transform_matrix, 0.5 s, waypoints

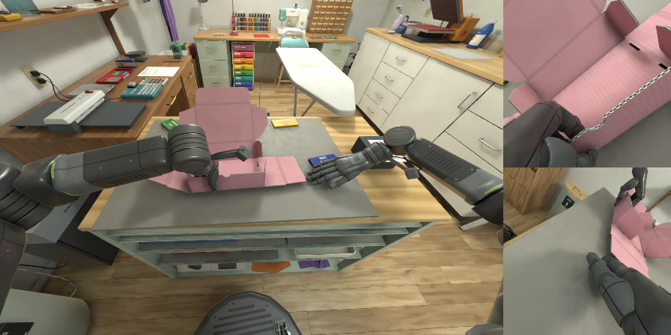R 459 -380 -12, 1 10 -99, 7 99 10, 30, tips 56 104 74, 27 144 96, 4 154 101, -18 145 97, -40 123 86. L 464 41 45, -21 2 -98, -98 4 21, 0, tips 17 -45 121, 19 -57 124, 5 -58 123, -12 -59 122, -27 -57 109. Base. Head -9 39. Camera 156 -16 468, 66 -12 -74, -16 -99 2
right matrix: -0.997 0.073 0.012 0.459 0.074 0.992 0.100 -0.380 -0.004 0.100 -0.995 -0.012; gripper: 0.030; thumb: 0.056 0.104 0.074; index: 0.027 0.144 0.096; middle: 0.004 0.154 0.101; ring: -0.018 0.145 0.097; little: -0.040 0.123 0.086
left matrix: -0.040 -0.977 -0.211 0.464 -0.999 0.037 0.019 0.041 -0.011 0.211 -0.977 0.045; gripper: 0.000; thumb: 0.017 -0.045 0.121; index: 0.019 -0.057 0.124; middle: 0.005 -0.058 0.123; ring: -0.012 -0.059 0.122; little: -0.027 -0.057 0.109
base: 0.000 0.000 0.000
head: -0.159 0.677

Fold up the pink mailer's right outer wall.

right matrix: -0.997 0.074 0.011 0.466 0.074 0.992 0.099 -0.322 -0.003 0.100 -0.995 -0.012; middle: 0.004 0.153 0.102
left matrix: -0.037 -0.974 -0.222 0.465 -0.999 0.034 0.021 0.041 -0.013 0.223 -0.975 0.046; thumb: 0.022 -0.076 0.101; index: 0.020 -0.038 0.115; middle: 0.004 -0.049 0.120; ring: -0.012 -0.055 0.121; little: -0.027 -0.056 0.109
